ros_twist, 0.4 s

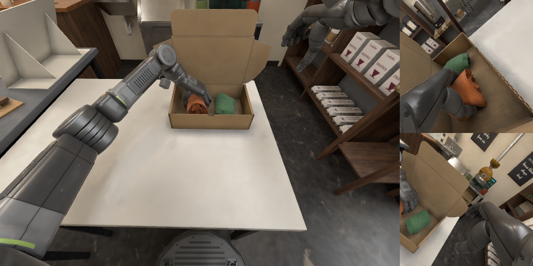R 555 -244 244, 26 5 -96, 95 15 26, 75, tips 15 2 124, 21 92 125, 4 92 126, -12 92 122, -27 92 108. L 621 15 -2, 0 1 -100, 2 100 1, 56, tips 15 -12 125, 21 -82 126, 4 -82 126, -13 -80 123, -29 -82 111. Base. Head 0 43. Camera 147 -2 424, 62 0 -78, 0 -100 0

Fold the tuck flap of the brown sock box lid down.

right_twist: {linear: {x: 0.000, y: 0.000, z: 0.000}, angular: {x: 0.00, y: 0.00, z: 0.00}}
right_gripper: {position: 0.075}
right_thumb: {thumb_x: 0.000, thumb_y: 0.000, thumb_z: 0.000}
right_index: {index_x: 0.000, index_y: 0.000, index_z: 0.000}
right_middle: {middle_x: 0.000, middle_y: 0.000, middle_z: 0.000}
right_ring: {ring_x: 0.000, ring_y: 0.000, ring_z: 0.000}
right_little: {little_x: 0.000, little_y: 0.000, little_z: 0.000}
left_twist: {linear: {x: 0.001, y: 0.000, z: 0.005}, angular: {x: 0.00, y: 0.00, z: 0.00}}
left_gripper: {position: 0.075}
left_thumb: {thumb_x: 0.000, thumb_y: 0.000, thumb_z: 0.000}
left_index: {index_x: 0.000, index_y: -0.003, index_z: -0.002}
left_middle: {middle_x: 0.000, middle_y: -0.007, middle_z: 0.000}
left_ring: {ring_x: 0.000, ring_y: -0.008, ring_z: 0.000}
left_little: {little_x: 0.002, little_y: -0.006, little_z: -0.003}
cmd_vel: {linear: {x: 0.000, y: 0.000}, angular: {z: 0.000}}
head: {pan: 0.00, tilt: 0.00}
